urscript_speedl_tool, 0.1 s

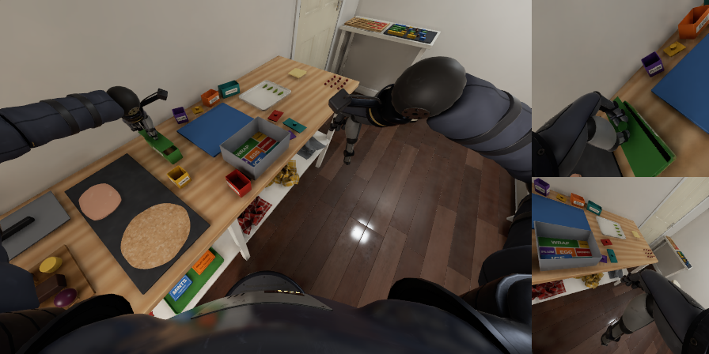R 191 321 333, 0 100 0, -5 0 100, 96, tips 15 -12 123, 21 106 124, 4 106 125, -13 107 122, -28 104 102. L -435 467 528, 0 100 0, 64 0 -77, 13, tips 15 -31 124, 24 -59 126, 6 -60 125, -10 -43 56, -22 -42 51. Base. Camera 571, 0 82 57, 100 0 0

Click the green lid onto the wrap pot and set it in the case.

speedl(in_tool([0.000, 0.000, 0.000, 0.00, 0.00, 0.00]), a=5) # right
rq_move(0) # right
set_thumb([0.000, 0.000, 0.000]) # right
set_index([0.000, 0.000, 0.000]) # right
set_middle([0.000, 0.000, 0.000]) # right
set_ring([0.000, 0.000, 0.000]) # right
set_little([0.000, 0.000, 0.000]) # right
speedl(in_tool([0.026, -0.016, 0.069, 0.04, 0.49, -0.08]), a=5) # left
rq_move(255) # left
set_thumb([0.000, 0.000, 0.000]) # left
set_index([0.000, 0.000, 0.000]) # left
set_middle([0.000, 0.000, 0.000]) # left
set_ring([0.000, 0.000, 0.000]) # left
set_little([0.000, 0.000, 0.000]) # left
set_base([0.000, 0.000, 0.00])
